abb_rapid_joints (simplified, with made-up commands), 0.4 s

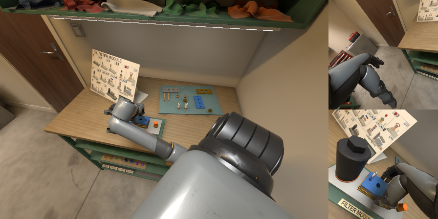R joints 4 10 -17 114 -26 -103 68, 496 -272 82, 1 1 -100, 54 -84 0, 53, tips 17 12 124, 27 82 125, 6 81 125, -14 43 57. L joints 20 47 -7 128 39 -97 36, 542 272 254, 0 0 -100, -100 0 0, 96, tips 17 13 122, 29 -106 123, 6 -107 125, -18 -107 121. Torso joints 730. Base. Head -48 48. Camera 103 -59 623, 45 -50 -74, -74 -67 0
T_ROB_R: MoveAbsJ [4.0,10.1,-17.5,113.9,-25.5,-103.1,68.0], v10, fine, tool0;
T_ROB_R: g_MoveTo 53.4;
T_ROB_R: Set_thumb [16.9,11.5,123.9];
T_ROB_R: Set_index [26.7,81.6,124.9];
T_ROB_R: Set_middle [5.6,81.3,125.0];
T_ROB_R: Set_ring [-13.5,42.7,56.5];
T_ROB_L: MoveAbsJ [19.9,47.1,-6.5,128.2,39.1,-97.1,36.0], v10, fine, tool0;
T_ROB_L: g_MoveTo 96.0;
T_ROB_L: Set_thumb [16.9,12.7,121.9];
T_ROB_L: Set_index [29.1,-106.0,123.5];
T_ROB_L: Set_middle [5.6,-106.9,124.6];
T_ROB_L: Set_ring [-18.0,-107.0,121.0];
Set_torso [730.4];
Set_base [0.0,0.0,0.0];
Set_head [-48.1,48.0];

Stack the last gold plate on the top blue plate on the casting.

T_ROB_R: MoveAbsJ [4.0,10.1,-17.4,113.9,-25.5,-103.1,68.0], v10, fine, tool0;
T_ROB_R: g_MoveTo 67.0;
T_ROB_R: Set_thumb [16.9,5.5,123.9];
T_ROB_R: Set_index [27.7,87.1,124.9];
T_ROB_R: Set_middle [5.6,88.7,125.0];
T_ROB_R: Set_ring [-13.5,40.1,63.9];
